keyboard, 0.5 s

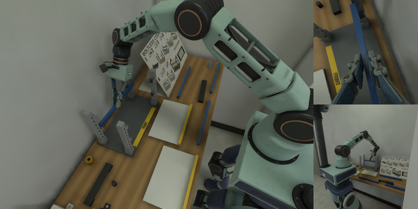R -201 611 497, -21 87 -44, -90 0 44, 11. Base. Camera 1564, -2 79 62, 100 3 0

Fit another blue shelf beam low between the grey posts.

> a16 f5 w3 q3 x11
